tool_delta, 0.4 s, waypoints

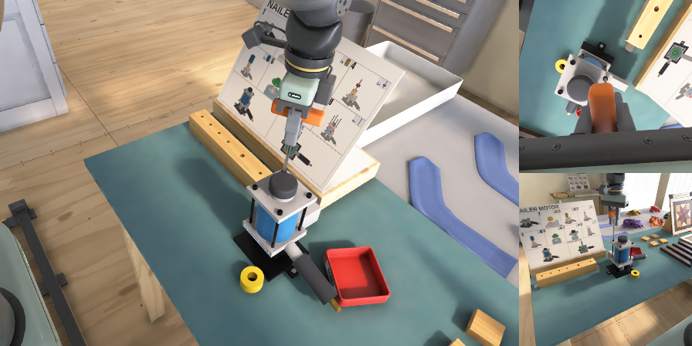R 92 383 479, 0 100 0, 33 0 95, 19. Camera 1474, 7 71 70, 100 -9 0

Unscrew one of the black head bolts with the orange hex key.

R501502498500500405481
